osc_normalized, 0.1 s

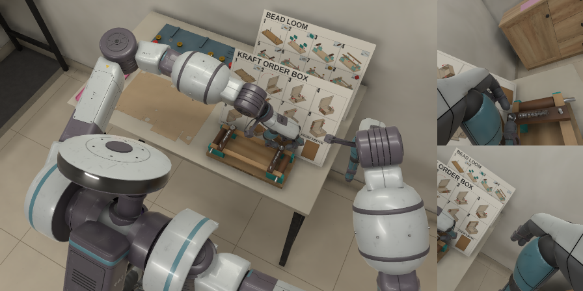R 545 -478 1127, 0 1 -100, 100 0 0, 119, tips 21 -14 152, 30 130 154, 6 130 155. L 628 -247 881, 1 0 -100, -39 92 0, 13, tips 25 -35 134, 26 -81 136, 9 -54 91. Base. Camera -93 -442 2068, 45 28 -85, 47 -88 -5

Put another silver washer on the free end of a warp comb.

[0.000, 0.000, 0.000, 0.000, 0.000, 0.000, -1.00, 0.000, 0.000, 0.000, 0.000, 0.000, 0.000, 0.000, 0.000, 0.000, -0.008, 0.023, 0.046, 0.000, 0.000, 0.007, 0.78, 0.000, 0.000, 0.000, 0.000, 0.000, 0.000, 0.000, 0.000, 0.006, 0.000, 0.000, 0.000]
